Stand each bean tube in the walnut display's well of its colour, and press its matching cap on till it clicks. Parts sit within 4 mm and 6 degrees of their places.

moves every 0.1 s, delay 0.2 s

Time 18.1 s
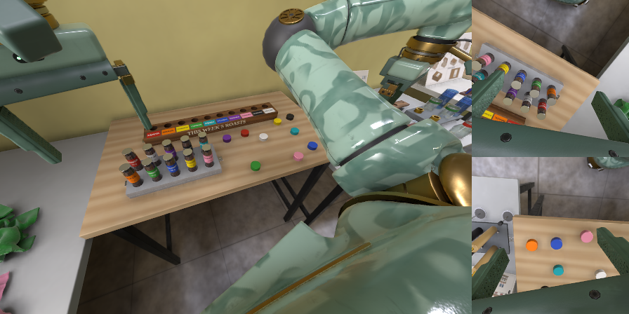C549 R594559346500600500419500441110e524519340 L451541299500600499419500441110e409488239 E464548

hold
B501499499
B503496496
R500500500 B507492491
L501500501 B510488486
B514484482
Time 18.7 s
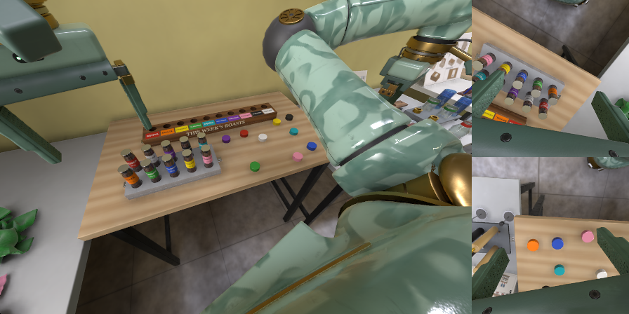C549 R594559346500600500419500441110e524519340 L451541299500600499419500441110e409488240 E464548

B516481478
B519478475
B521475472
B523472469
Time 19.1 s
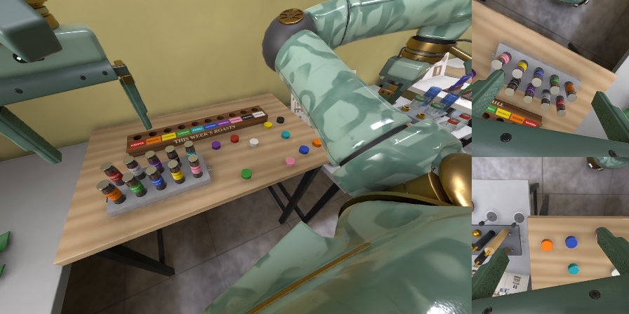C549 R594559346500600500419500441110e524519340 L451541299500600499419500441110e409488240 E464548

B524470467
B525469466
B526469465
B526469465
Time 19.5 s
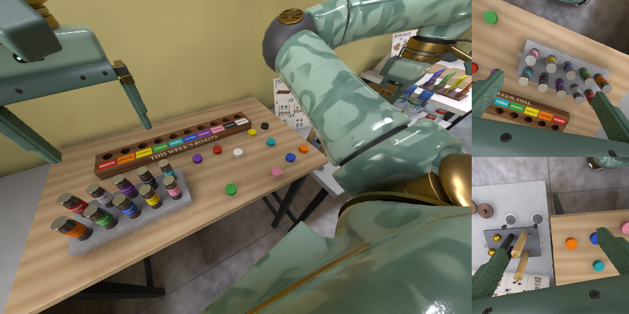C549 R594559346500600500419500441110e524519340 L451541299500600499419500441110e409488239 E464548

B525470466
B524470467
B523472468
B521474471
